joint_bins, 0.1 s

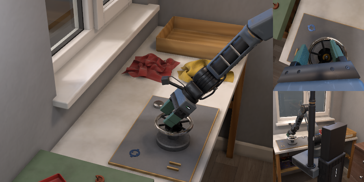R joints 10 25 119 114 12 51, 572 -54 137, 67 8 -74, 13 -99 1, 62. Torso joints 496. Base. Camera 649 1196 1018, 2 -85 -53, -100 -2 -1

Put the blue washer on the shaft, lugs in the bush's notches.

124 129 124 128 121 136 169 128 128 128 128
